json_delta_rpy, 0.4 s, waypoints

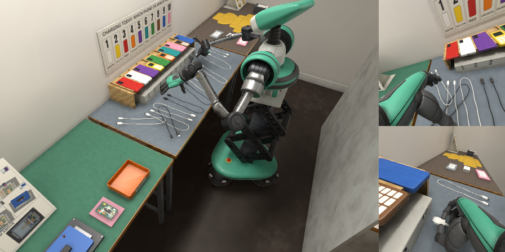R 604 -251 37, 43 0 -91, 0 -100 0, 4, tips 18 33 106, 18 59 109, 6 44 63, -10 41 57, -22 41 52. L 436 429 203, 7 -16 -98, -91 -42 0, 96, tips 15 12 123, 21 -106 124, 4 -106 125, -13 -107 122, -28 -104 102. Base. Camera -85 1346 1014, 28 -64 -72, -88 -46 6

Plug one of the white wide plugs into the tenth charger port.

{"right": {"position": {"x": 6.6, "y": 3.7, "z": -3.3}, "rotation": {"roll": 0.0, "pitch": -0.4, "yaw": 0.3}, "grip": 0.00, "thumb": {"thumb_x": 0.0, "thumb_y": 7.0, "thumb_z": -4.0}, "index": {"index_x": 1.0, "index_y": -9.0, "index_z": -5.0}, "middle": {"middle_x": 0.0, "middle_y": 0.8, "middle_z": 0.0}, "ring": {"ring_x": -0.8, "ring_y": 0.7, "ring_z": -0.4}, "little": {"little_x": 0.1, "little_y": 0.7, "little_z": -0.6}}, "left": {"position": {"x": -0.5, "y": -0.5, "z": -0.4}}}
